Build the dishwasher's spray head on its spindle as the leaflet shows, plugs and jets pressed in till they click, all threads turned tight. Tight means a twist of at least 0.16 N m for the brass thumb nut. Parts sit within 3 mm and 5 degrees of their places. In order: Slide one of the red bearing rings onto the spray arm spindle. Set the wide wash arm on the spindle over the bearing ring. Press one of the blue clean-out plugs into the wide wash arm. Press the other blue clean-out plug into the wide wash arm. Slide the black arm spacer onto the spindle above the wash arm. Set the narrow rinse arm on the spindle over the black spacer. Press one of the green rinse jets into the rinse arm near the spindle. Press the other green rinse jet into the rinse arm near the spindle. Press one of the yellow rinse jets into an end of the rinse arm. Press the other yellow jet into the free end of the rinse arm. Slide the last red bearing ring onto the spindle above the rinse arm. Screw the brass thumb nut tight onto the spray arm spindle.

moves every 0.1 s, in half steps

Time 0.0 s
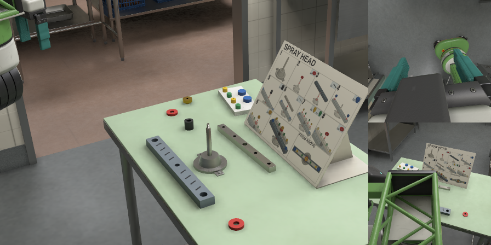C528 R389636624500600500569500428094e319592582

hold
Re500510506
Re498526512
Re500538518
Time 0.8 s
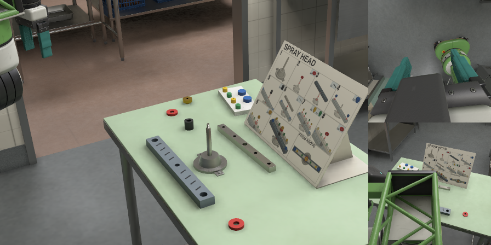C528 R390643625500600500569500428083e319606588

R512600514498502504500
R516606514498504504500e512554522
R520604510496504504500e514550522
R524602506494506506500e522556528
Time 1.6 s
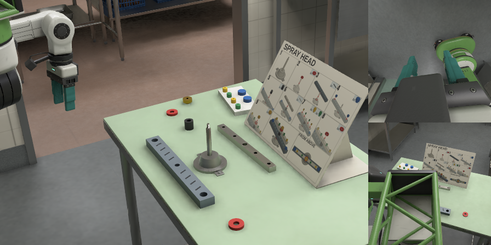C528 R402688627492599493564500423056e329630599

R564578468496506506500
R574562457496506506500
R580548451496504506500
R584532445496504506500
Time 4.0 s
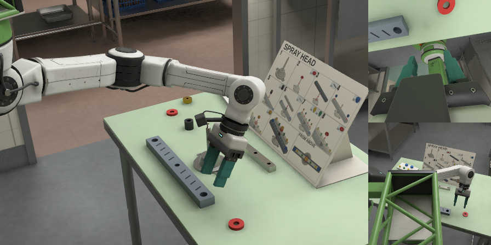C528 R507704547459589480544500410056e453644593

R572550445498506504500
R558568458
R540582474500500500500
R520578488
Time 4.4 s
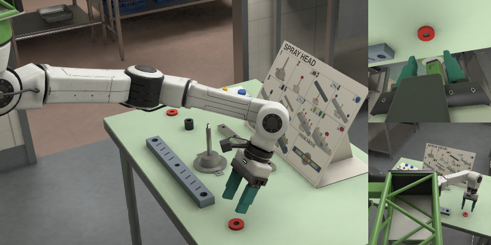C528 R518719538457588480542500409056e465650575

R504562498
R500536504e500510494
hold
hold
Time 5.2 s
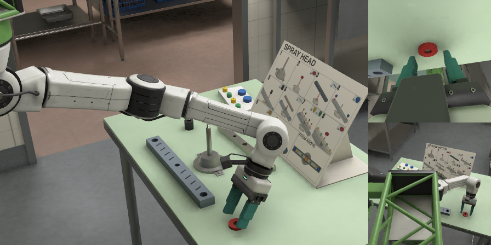C528 R517728539457588480542500409056e465655572

R498526502
hold
R500504500
hold
R500500500500500500472
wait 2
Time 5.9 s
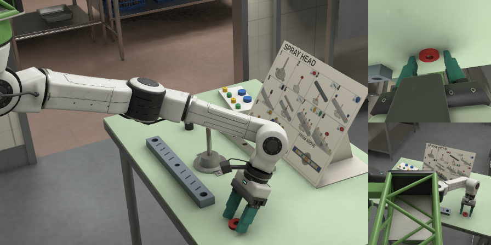C528 R517732539457588480542500409056e465656570

hold
hold
hold
hold
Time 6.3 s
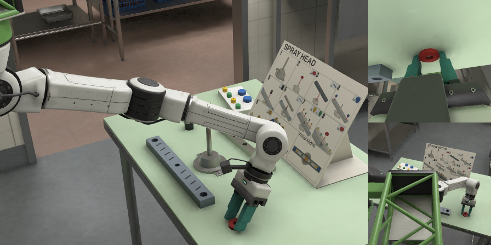C528 R517732539457588480542500409039e465656570

hold
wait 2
R496468500
R490438498
R474418496e482464554
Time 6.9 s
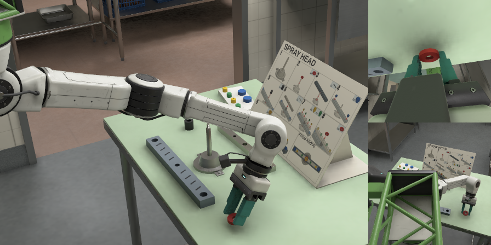C528 R516725539458589480542500409039e464654574

R452418494
R430426493
R416438489
R408446487
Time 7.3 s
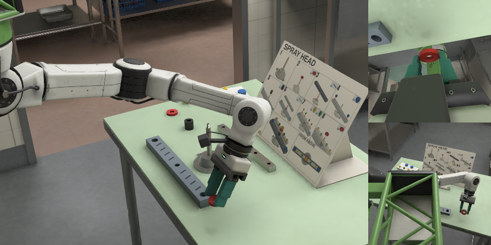C528 R503710537458589481542500409039e456649588

R406448487e448490556
R406448487
R408450489e450488546
R410452489e458466544
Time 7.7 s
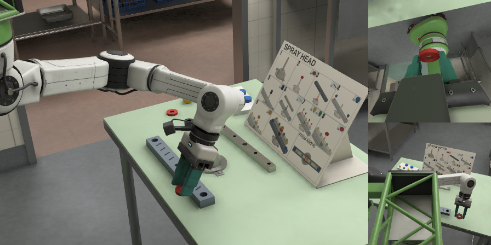C528 R484700535458589480542500409039e445647599

R414454489e460464540
R428462489e468476528
R446472492
R470484496
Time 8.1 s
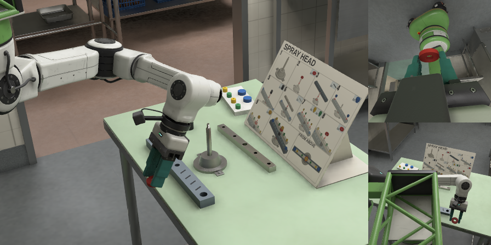C528 R468692533458589481542500409039e438642606

hold
hold
hold
hold
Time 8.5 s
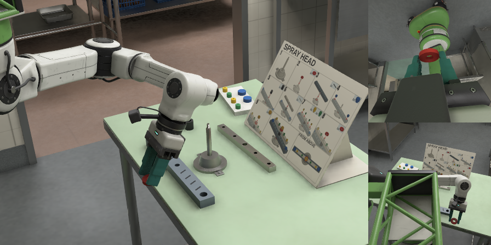C528 R467691533457588480542500409039e437642606

B502503499
B506507497
B510511494
B514516492
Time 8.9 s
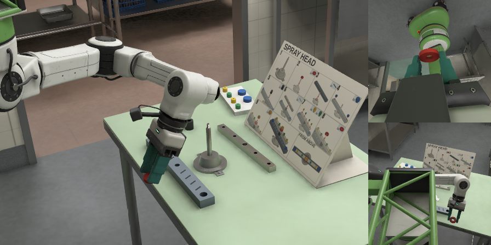C528 R468691536457588481541500409039e438642609

B518521490
B521526487
B525529485
B528533484
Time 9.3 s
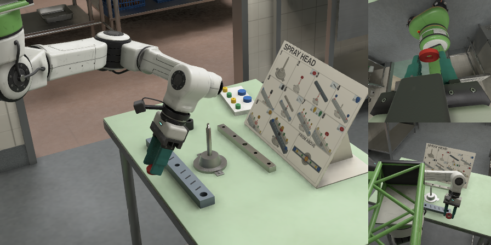C528 R469691546456588483537500407039e442642619

B531537482
B534539481
B536542480
B538544478
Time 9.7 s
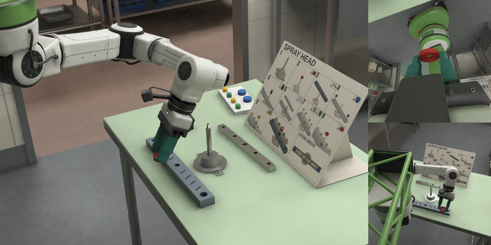C528 R472691561455588485532500405039e450642635

B539545477
B540546477
B541547477
B541547478
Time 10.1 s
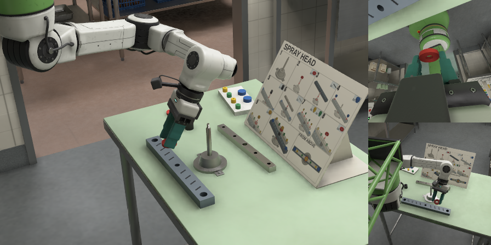C528 R478691578455588488525500403039e460642653

B540546478
B538544478
B537543479
B535541480
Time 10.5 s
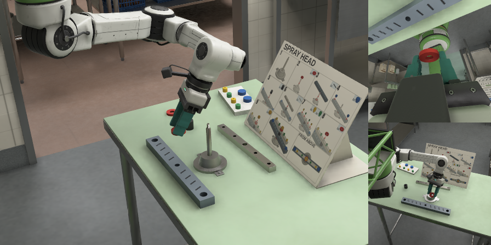C528 R483691593454588491519500402039e471642670

B533538481
B530535483
B527531484
B524528486
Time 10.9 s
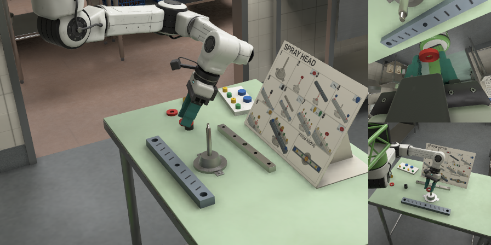C528 R488691605453588494514500401039e480642682

B520524489
B516519491
B512514493
B508510495
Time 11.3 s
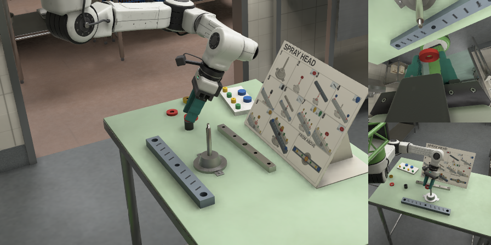C528 R491691611453588495511500401039e486642689

B504505497
hold
hold
hold
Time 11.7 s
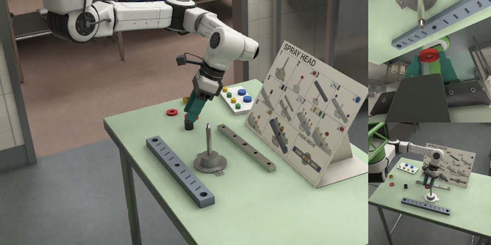C528 R491691611453588495511500401039e487642690

hold
hold
R520500502
R540504506
R549508507
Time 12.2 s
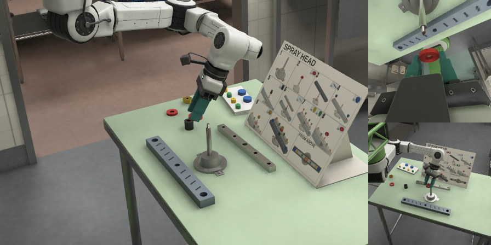C528 R496691611453588495511500401039e487641689

R546514506
R533520504
R518526503
R506526500
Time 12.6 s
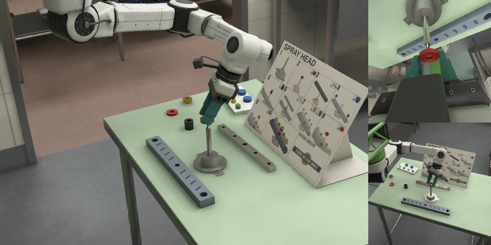C528 R503696612453588495511500401039e489643687

R502524499
R498522501
R498522501
R500524500e499506498
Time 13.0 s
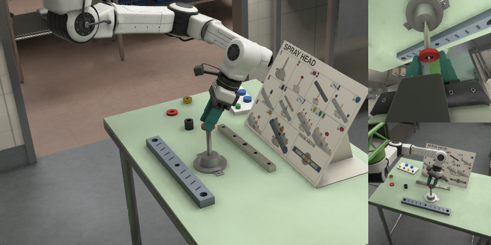C528 R503700612453588495511500401039e488646686

R500530500e499508498
R500546500e496522495
R500560500e494530494
R500568500e493532492
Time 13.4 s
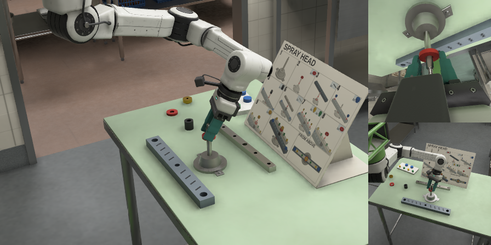C528 R503710612453588495511500401039e488650685

R500568500e493532492
R499558498
R500544500
R500524500
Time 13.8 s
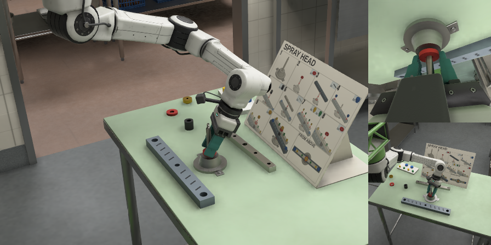C528 R503723612453588495511500401039e486656683

hold
hold
R500502500500500500514
hold
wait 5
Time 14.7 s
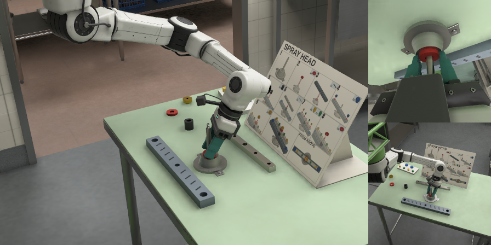C528 R503723612453588495511500401039e486656683

hold
hold
hold
R499484496
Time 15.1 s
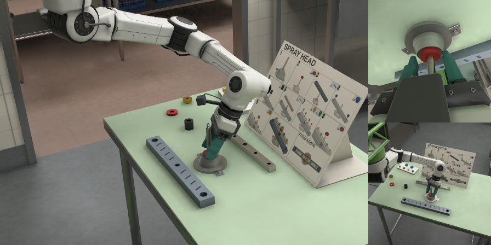C528 R503723613453588495511500401052e486656683

R499454496
R499420498e509456514
R500400500
R498404501501506497500
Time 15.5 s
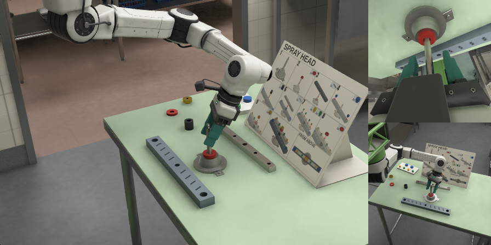C528 R503709612453588495511500401053e488649685

R497426503500516494500
R490454501501526489500
R481476500500532487500
R472494499500536487500
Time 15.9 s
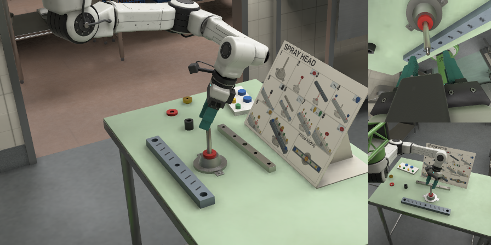C528 R501698612460592503494500400053e490642686

R470508498498536488500e504488499
R472516497498534488513
R473518496496534487500
R472518492496534487500
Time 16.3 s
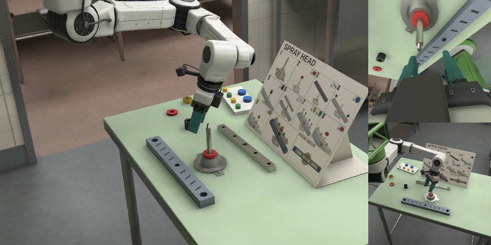C528 R495701612470595510469500405055e490640686

R473518490496534487500
R475518487494536487500
R475516487492536488500
R474516485492534490500
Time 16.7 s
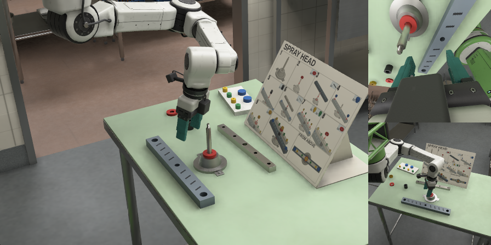C528 R489704610482598512445500416066e490641685

R473516484492534490500e505500496
R475518483491534491500
R476520485491534491500
R478522486491534491500
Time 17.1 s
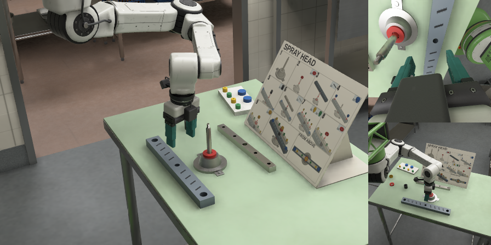C528 R484708606492599508426500433066e491642683

R479526488489534491500
R484532491489532491500
R492542494489530493500
R497550497492522496500
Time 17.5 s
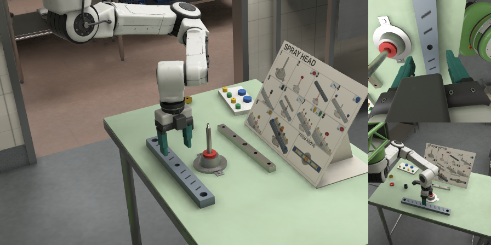C528 R481716604500600502412500452066e489646685

R499554498e492522501
R499542498
R500520500
hold
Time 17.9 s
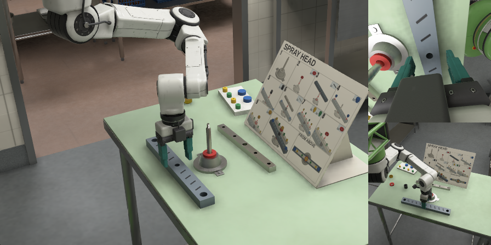C528 R481724604500600500410500456066e488650685

R500500500
hold
R500506500
R499518498
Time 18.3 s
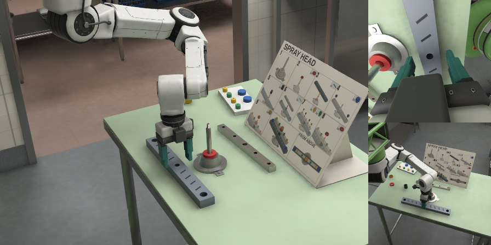C528 R481725604500600500410500456066e488650685

R499526498
R499524498
R500516500
hold
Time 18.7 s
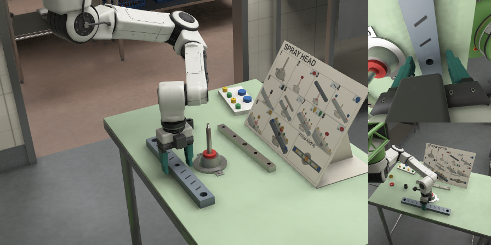C528 R481730604500600500410500456066e487653684

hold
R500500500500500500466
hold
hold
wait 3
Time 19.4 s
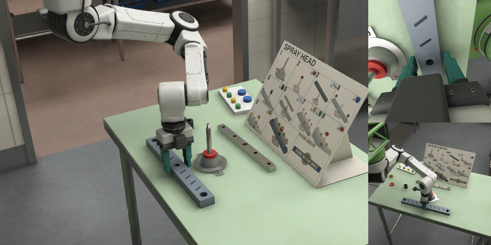C528 R481730604500600500410500456051e487653684

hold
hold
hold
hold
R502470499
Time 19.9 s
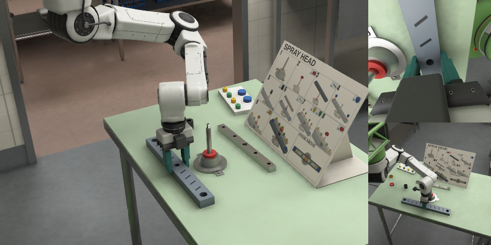C528 R481730604500600500410500456044e487653684

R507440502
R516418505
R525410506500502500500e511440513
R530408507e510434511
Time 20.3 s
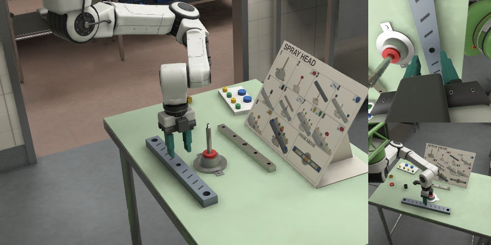C528 R484714605500600500410500456037e489644686

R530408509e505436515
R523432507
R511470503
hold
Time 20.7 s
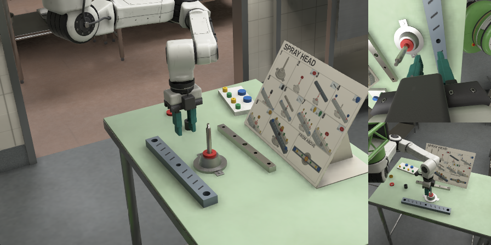C528 R489701606500600500410500457032e489634688

R500500500
R497502499500500500534
R486524496500498500500
R473554494500496500500
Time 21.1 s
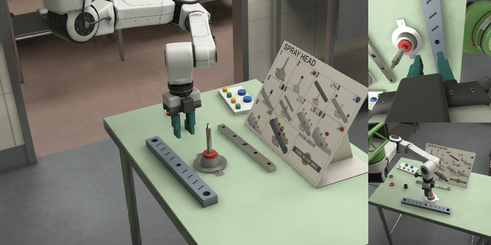C528 R487704605500600500410500456032e489636688

R468578492500496500500
R470586493500496500500
R480578496e492546490
R491562499e494532494
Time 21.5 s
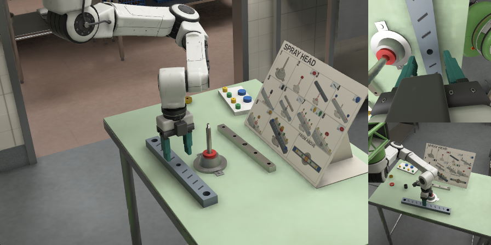C528 R482720604500600500411500454056e488647686

R497536499e497518497
R500514500
hold
R500498500
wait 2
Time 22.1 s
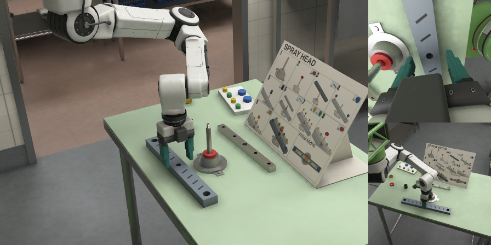C528 R481724604500600500411500454066e488650685

hold
R500498500
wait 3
R499512498
R501524497
